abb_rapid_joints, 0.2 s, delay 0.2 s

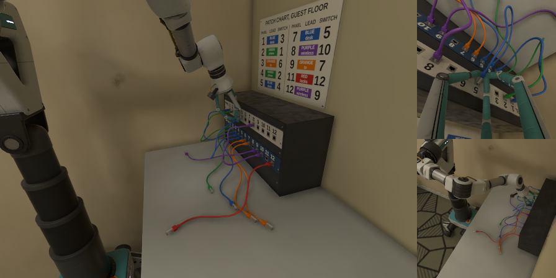R joints 100 16 -123 93 74 -44 -13, 701 52 1006, 38 20 -90, -21 97 12, 6, tips 0 -20 198, 5 2 200, -3 1 199. Torso joints 481. Base. Camera 395 -685 1262, 22 89 -40, 96 -27 -6
MoveAbsJ [100.4,15.7,-123.3,92.6,74.0,-43.8,-13.1], vmax, fine, tool0;
g_MoveTo 6.4;
Set_thumb [0.0,-20.2,198.5];
Set_index [5.3,1.6,200.0];
Set_middle [-2.5,1.4,199.4];
Set_torso [481.4];
Set_base [0.0,0.0,0.0];

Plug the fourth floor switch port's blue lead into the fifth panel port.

MoveAbsJ [101.2,13.4,-123.5,91.5,73.4,-46.0,-5.4], vmax, fine, tool0;
g_MoveTo 16.2;
Set_thumb [0.0,-7.8,195.0];
Set_index [-15.1,-8.8,190.6];
Set_middle [14.9,-9.0,190.9];
Set_torso [480.5];
Set_base [0.1,0.1,0.0];
